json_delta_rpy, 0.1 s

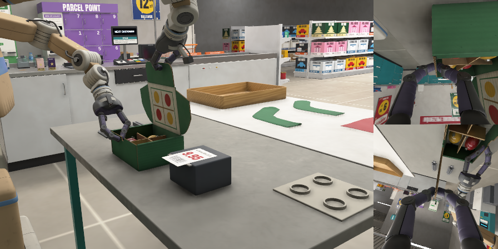R 529 -32 280, 16 76 -63, -97 1 -23, 0, tips 0 -6 145, 0 7 146. L 401 27 72, 0 -71 -71, 100 -1 0, 0, tips 0 7 145, 0 -6 146. Base. Camera 27 -927 358, 53 81 -24, 83 -55 -3

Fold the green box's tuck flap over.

{"right": {"position": {"x": -19.0, "y": -0.1, "z": -4.9}, "rotation": {"roll": 0.1, "pitch": -3.8, "yaw": 0.0}}, "left": {"position": {"x": -0.3, "y": -0.3, "z": 0.2}}}
